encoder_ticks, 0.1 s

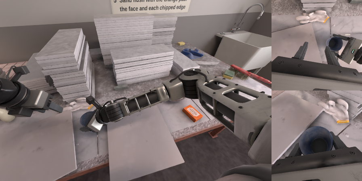R joints 71 14 -107 97 27 -33 55, 430 133 870, 37 67 -64, 87 -49 0, 77. L joints 51 57 -44 124 66 -95 39, 426 228 1000, 33 -9 -94, -26 -97 0, 55. Torso joints 444. Base. Head -15 44. Camera 120 -21 1321, 70 -19 -69, -26 -97 0
2861,2212,835,3151,2356,1676,2677,77,2629,2693,1544,3464,2794,962,2497,55,444,0,0,2048,1877,2546

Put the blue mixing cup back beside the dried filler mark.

2875,2304,861,3259,2331,1605,2724,75,2627,2693,1543,3465,2792,963,2497,55,445,0,0,2048,1877,2546
